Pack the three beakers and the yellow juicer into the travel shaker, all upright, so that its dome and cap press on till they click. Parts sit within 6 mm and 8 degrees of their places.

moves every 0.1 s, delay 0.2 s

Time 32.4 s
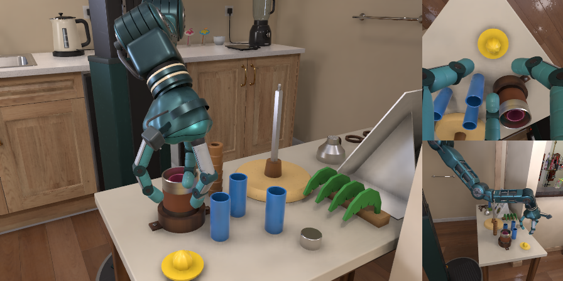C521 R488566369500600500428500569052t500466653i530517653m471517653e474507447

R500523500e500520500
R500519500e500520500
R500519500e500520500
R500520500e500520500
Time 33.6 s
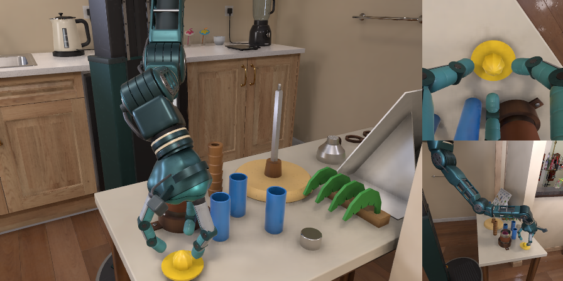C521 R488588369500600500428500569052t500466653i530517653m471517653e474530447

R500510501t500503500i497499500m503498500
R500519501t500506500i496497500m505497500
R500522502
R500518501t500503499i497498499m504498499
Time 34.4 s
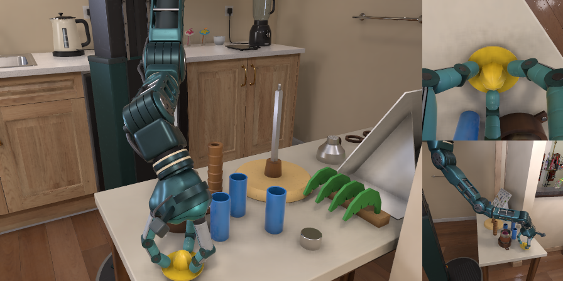C521 R488598369500600500428500569033t500475651i522513651m479512651e474529447

Rt500502501i499499501m501499501
Rt500505500i496498500m504498500
Rt500506500m504497500
Rt500506500i495497500m505497500
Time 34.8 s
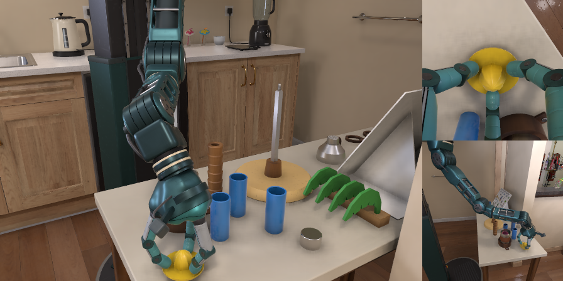C521 R488598369500600500428500569039t500472653i524514652m476514653e474529447

Rt500501500i499500500m502499500
Rt500504498i495497498m505497498
Rt500509496i489494495m510494495
Rt500512495i486492493m514492493
R500499500
R500492500
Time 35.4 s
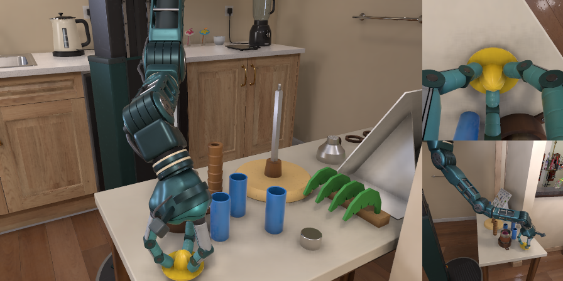C521 R488598369500600500428500569030t500477653i521512652m480511653e474529447

R500483501
R500472505
R500463511500501500500
R499458518500502500500
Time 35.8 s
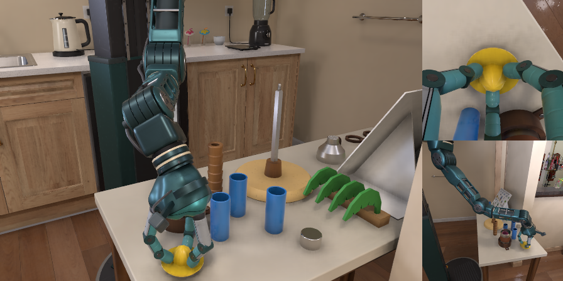C521 R488594369500600500428500569029t500478652i520512652m481511652e474530447

R499457523501502500500
R498459528501503500500
R498463533501503500500
R497473539501503500500
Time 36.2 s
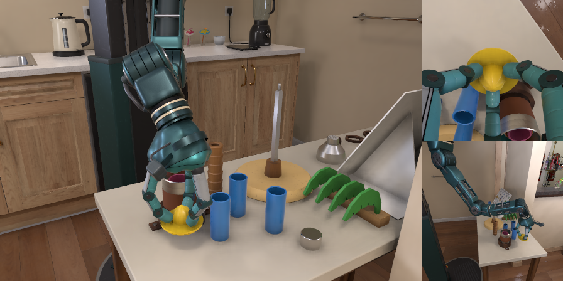C521 R487575378500600499430500571029t500478652i520512652m481511652e474536455

R496485543501503500500
R496496544501502500500
R496503540501502500500
R497508529
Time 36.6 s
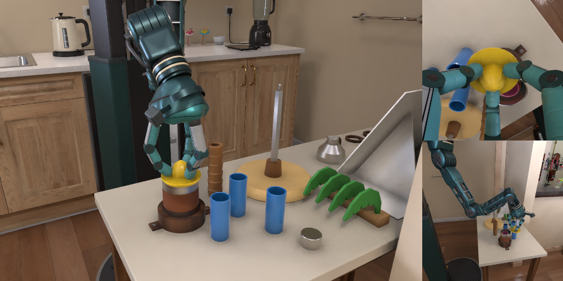C521 R486565392500600499433501574029t500478652i520512652m481511652e473541463

R498510517502501500500
R500507507
hold
hold
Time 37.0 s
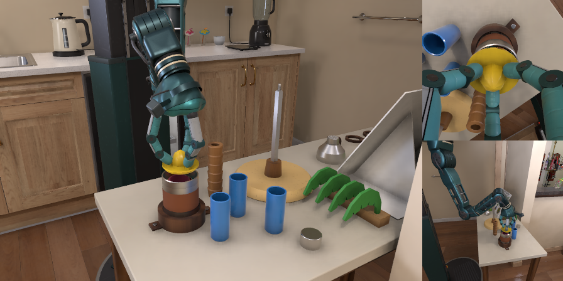C521 R485567405500600500434500575029t500478652i520512652m481511652e473545474

R500500500
hold
R499504500
R499507500499500500500
R499508500
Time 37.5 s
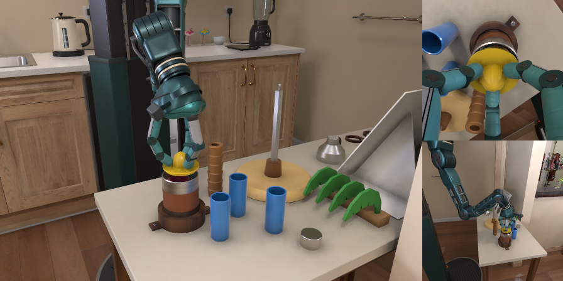C521 R485568406500600501434500575029t500478652i520512652m481511652e473546475

R500508501
R500508501
R500507500
R500504500
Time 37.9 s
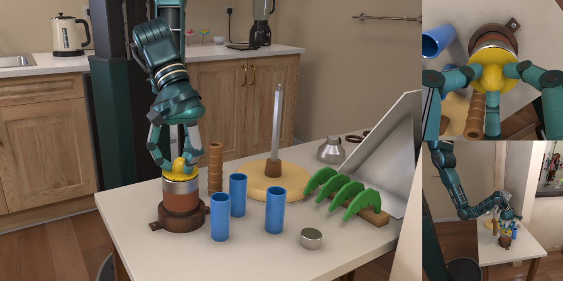C521 R485572406500600500434500576029t500478652i520512652m481511652e473546477

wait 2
Rt500506498i493496497m507496497
R500502500t500499500i499500500m501500500
Ri501500500m499500500
R500500500t500498500i501501500m499501500
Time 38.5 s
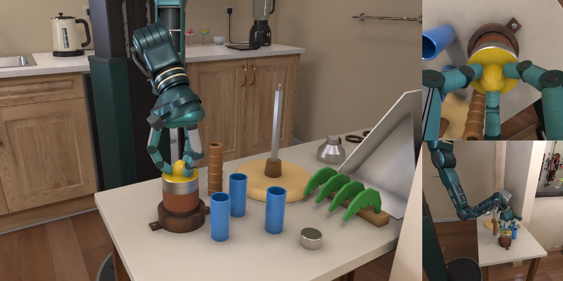C521 R485573406500600499434501576031t500476653i521512652m480511652e473547478

R500493500t500498500i502501500m498501500
R502484499499499500500t500497500i502501500m498501500
R507475497495496500500t500492500i507504500m493504500
R513471497492492500500t500492500m492504500
R520474496489489499500
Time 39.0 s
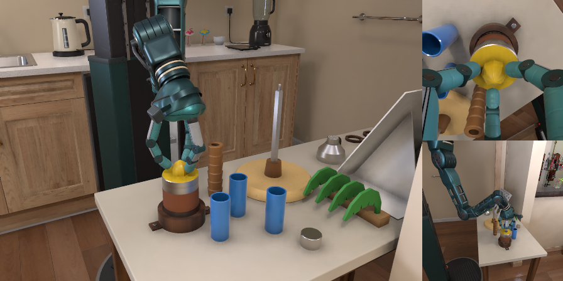C521 R486567405500600497433503574039t500472653i524514652m477513652e473546476

R525480494488488498500
R529486494488488497500
R533489495487488496500
R537491497487488495500
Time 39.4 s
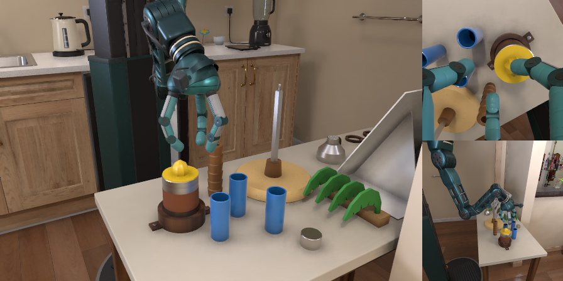C521 R496557402505598480421516560051t500466653i529517652m471517652e475546476

R541491499487488494500
R545492502487488493500
R549493506488489492500
R551493510490489492500
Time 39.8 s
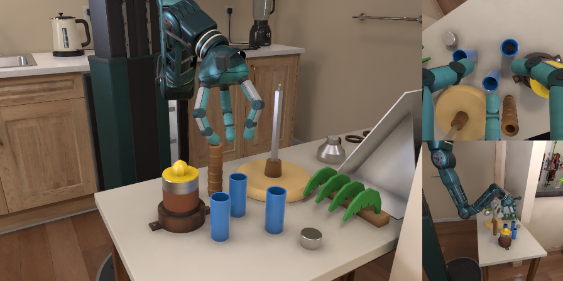C521 R511554401516592465415530543051t500466653i529517652m471517652e477547479

R551494514491490492500
R549494518493490493500
R548494523495490494500
R546495527497490496500
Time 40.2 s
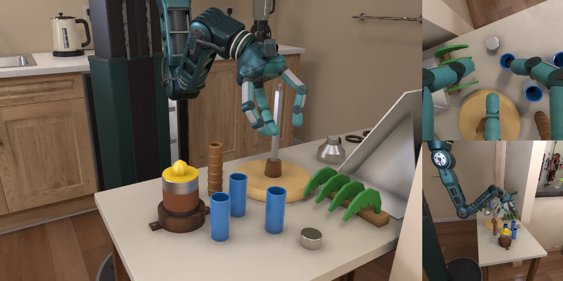C521 R534551406531584456414545524051t500466653i529517652m471517652e480548485

R544497530498490497500
R541499533500490498500
R539502536501489500500
R536505539503489502500
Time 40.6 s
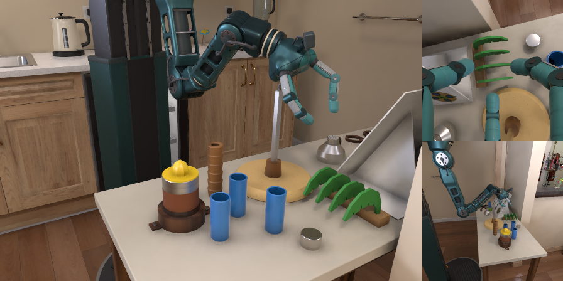C521 R556549420543580459414550508051t500466653i529517652m471517652e483549489

R532508541505490504500
R529512543506490506500
R526516544506490508500
R522520545507490510500
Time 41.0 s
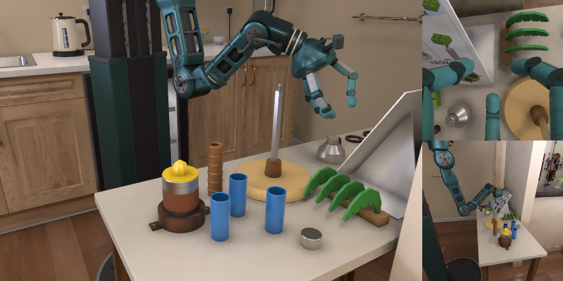C521 R569552436544584468411546498051t500466653i529517652m471517652e487548490

R520521545508490511500
R519522544508491512500
R517523542508491514500
R516523541508491515500
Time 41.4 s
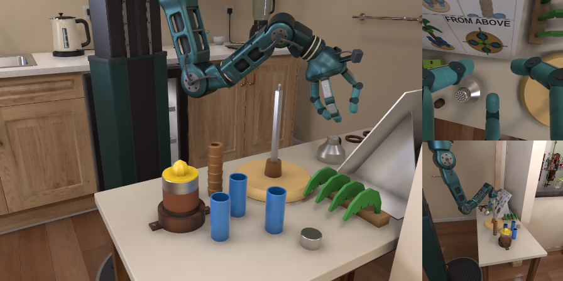C521 R578561455533593483406532489051t500466653i529517652m471517652e492547491

R515522540507492515500
R513521538506493514500
R511521533505494513500
R507519524503496510500
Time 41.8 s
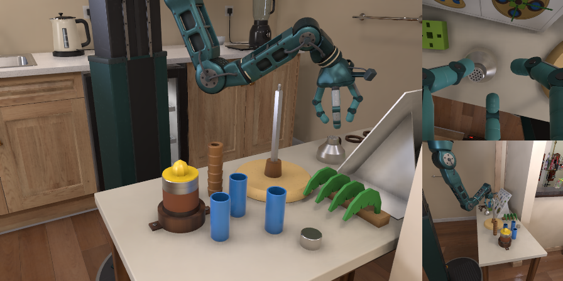C521 R585572476510599497403509478051t500466653i529517652m471517652e504544493

R504515514502498506500
R502508506501499502500
R500503501
hold
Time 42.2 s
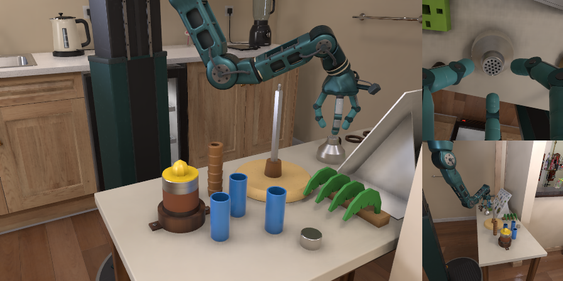C521 R586578483500600500403500475051t500466653i529517652m471517652e509542494

hold
R500509499t500503500i498499500m502499500
R500518498t500506500i496498500m504498500
R500521498
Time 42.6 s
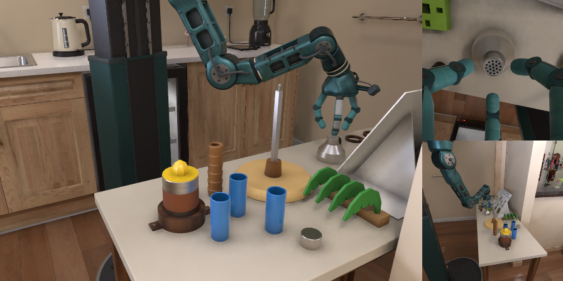C521 R586580483500600500403500474050t500467653i529517652m471517652e508542494

R500519499t500502500i498499500m502499500
R500512500t500505498i493496498m506496498
Rt500502500i499499500m501499500
Rt500499500
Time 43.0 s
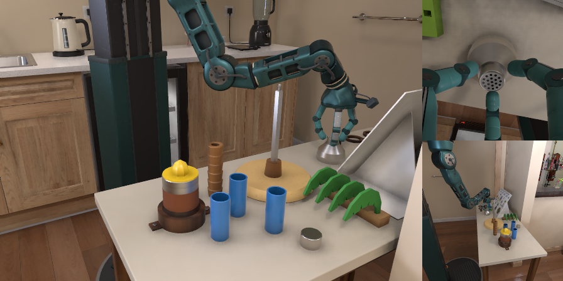C521 R586587482500600500403500474041t500472653i525515652m474515652e507543494

Rt500498501
Rt500502500i499499500m501499500
Rt500505500i496498500m504498500
Rt500505500
Rt500505500i496498500m504498500
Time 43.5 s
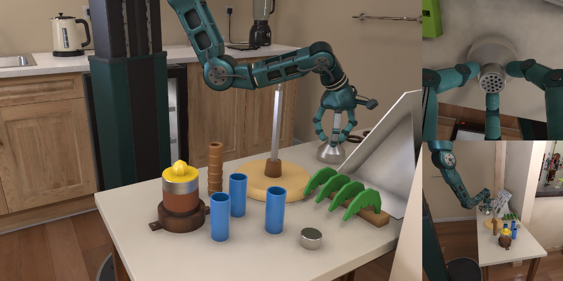C521 R586588482500600500403500474037t500474652i523513652m477514652e507543494

Rt500499500i496498500m504498500
Rt500501500i499500500m501500500
Rt500509496i490494495m510494495
Rt500517492i481489489m519489489
R500499500t500522489i474485484m526485484
R499491499
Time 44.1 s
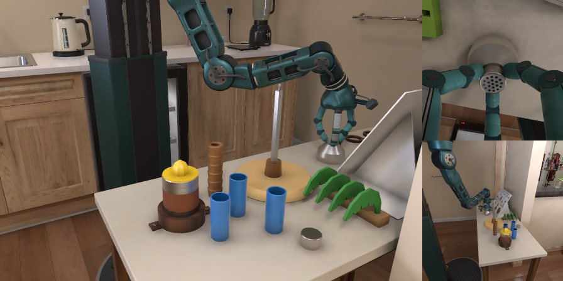C521 R586588482500600500403500474027t500479652i519511652m481511652e507543494

R498482496500501500500t500520490i476486485
R493475485500506500500
R486472473500511500500
R480473463500514500500
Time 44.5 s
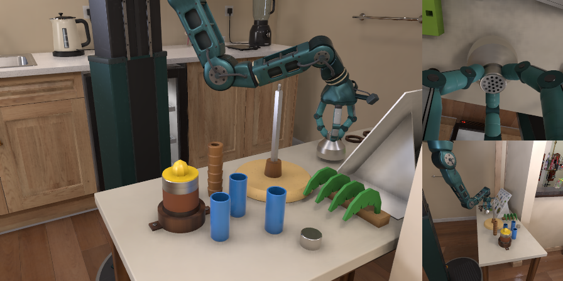C521 R585581480500600500402500478026t500480652i518510651m481511651e507543493

R477475459500516500500
R476477456500517501500
R475478456500517501500
R475479456500517500500
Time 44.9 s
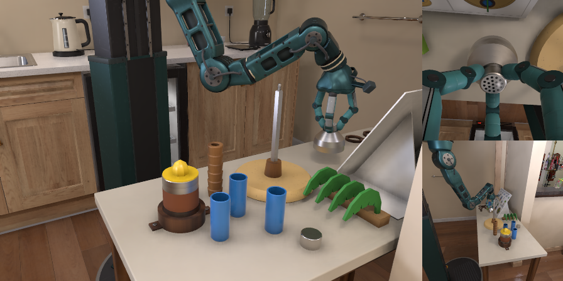C521 R577571465501600501400501498026t500480652i518510651m481511651e505543489

R474480456499516500500
R472481457499516501500
R470482458500515501500
R467484460500515501500
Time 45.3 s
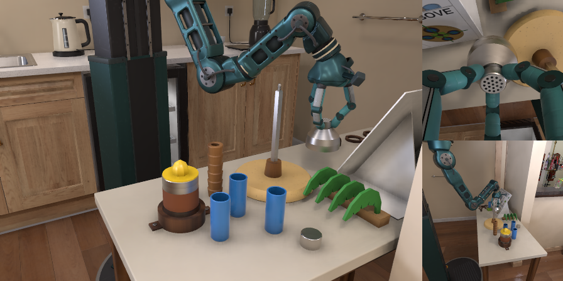C521 R566562446501600500403501522026t500480652i518510651m481511651e504542482

R464485462500514501500
R461486464500513501500
R459487466500513501500
R456488470500513501500
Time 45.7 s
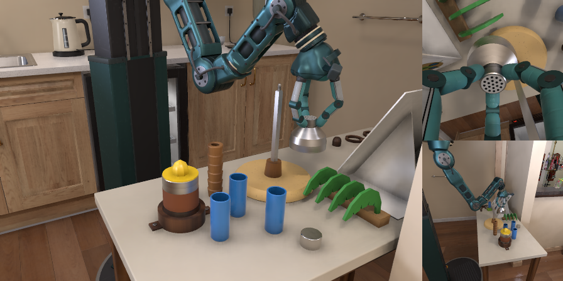C521 R549555427500600501411500545026t500480652i518510651m481511651e500540472

R453489473500512500500i476487485m525486485
R451490477499510500500i475487486m525486485
R450490480499510500500i475487486m525486485
R449492484499510500500i475488485m525487485
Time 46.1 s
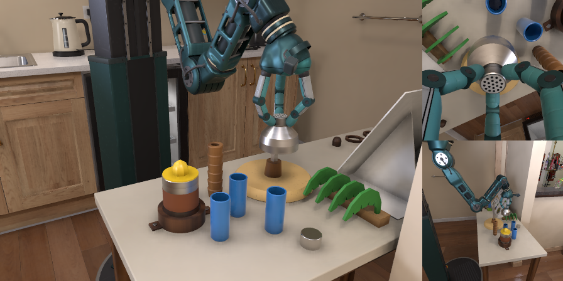C521 R532551416501600501419500559026t500480652i518510651m481511651e495539467

R448493487499509501500i475488485m525487485
R447495489499508501500i475488485m525487485
R447497491500509501500i475488485m525487485
R448502493501509501500i475488485m525487485
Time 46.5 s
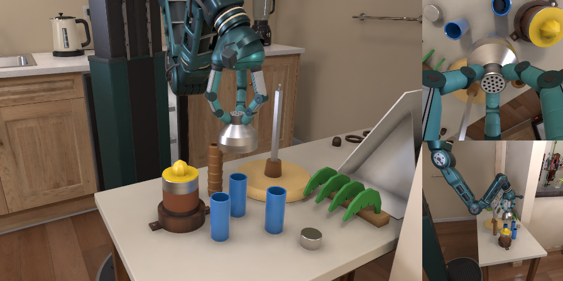C521 R509547409501600499428501570026t500480652i518510651m481511651e485540464

R452507495501507501500i475488485m525487485
R465514497501505501500i475488485m525487485
R480520498500503500500i475488485m525487485
R492522499i475488485m525487485
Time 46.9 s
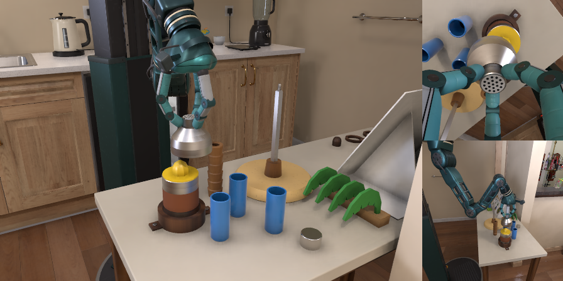C521 R488549406501600500437500578026t500480652i518510651m481511651e475541463

R498519500i475488485m526487485
R500510500500500501500i475488485m526487485
R500503500i475488485m526487485
Ri475488485m526487485
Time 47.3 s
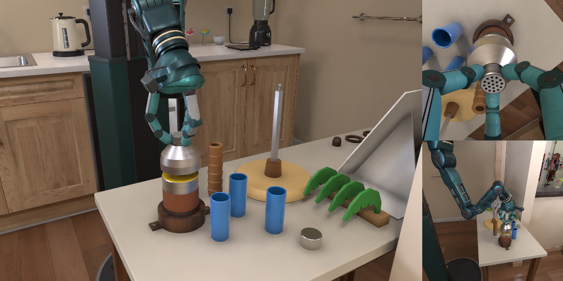C521 R484558406500600500438500579026t500480652i518510652m481511651e473543469

Ri475488485m526487485
Ri475488485m526487485
R501502500i475489485m526487485
R500504500500500501500i475489485m526487485
R500505500i475489485m526487485
